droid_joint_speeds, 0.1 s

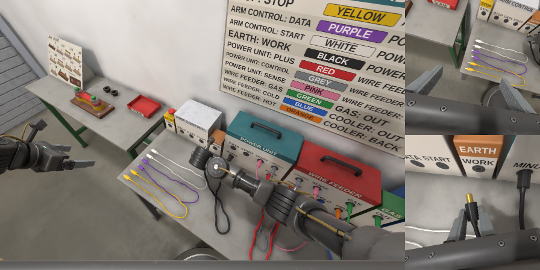R joints 32 2 -62 72 0 -77 72, 565 -17 77, 48 -11 -87, -21 -98 0, 22. L joints 3 76 -4 127 -62 -16 92, 440 416 316, 51 -27 -82, -48 -88 0, 110. Torso joints 930. Base. Head 0 51. Camera 126 0 820, 62 0 -78, 0 -100 0

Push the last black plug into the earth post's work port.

[0.15, -0.26, 0.05, -0.60, 0.31, -0.04, 0.27, 1.00, 0.01, 0.00, -0.01, 0.00, -0.01, 0.00, 0.00, 0.00, 0.000, 0.000, 0.000, 0.00, 0.00, 0.00]
